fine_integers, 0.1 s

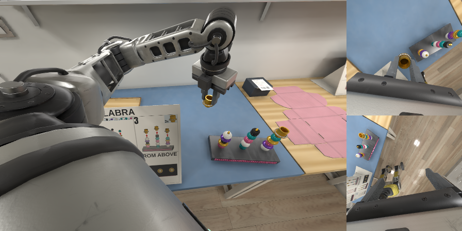R 346 -312 523, 0 0 -100, 0 -100 0, 110. L 417 194 244, 21 -1 -98, -6 -100 -1, 29. Base. Head 44 48. Camera 97 55 517, 48 47 -74, 70 -72 0
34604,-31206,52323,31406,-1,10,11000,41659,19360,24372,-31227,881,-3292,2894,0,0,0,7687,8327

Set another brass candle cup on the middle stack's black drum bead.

34591,-31241,52290,31415,-8,8,11000,43128,14109,25072,-31240,1311,-3284,1843,-9,1,-1,7675,8321
